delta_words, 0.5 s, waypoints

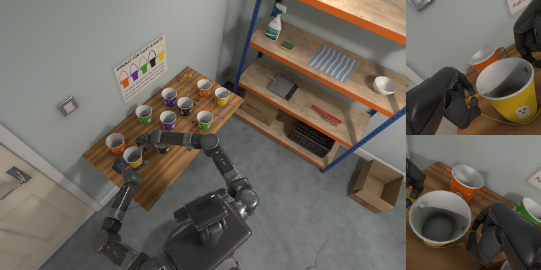R -290 1271 660, -12 98 -15, -78 0 63, 0, tips 18 36 106, 19 54 108, 6 45 63, -10 43 56, -22 41 51. L -382 1267 552, -20 92 34, 72 37 -59, 0, tips 18 -36 106, 19 -54 109, 7 -45 63, -10 -43 56, -22 -42 51. Base. Camera 2143, 6 85 52, 100 -7 0

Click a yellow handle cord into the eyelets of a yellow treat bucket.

R up 1t500512494i503485489m500500501r500500500l500500500 L left 1 down 1 near 2 open 1t501487494i504515489m500500500r500500500l500500501 B500500500
